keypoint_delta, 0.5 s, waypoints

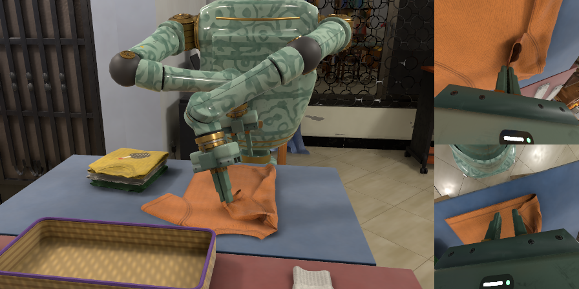R 81 384 1047, 20 98 -3, 97 -20 -15, 24. L 21 398 783, 26 92 -31, 81 -38 -44, 3. Base. Camera 437, 0 32 95, 100 0 0

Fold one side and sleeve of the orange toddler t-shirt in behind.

R501500500 L479514509499495490507493487
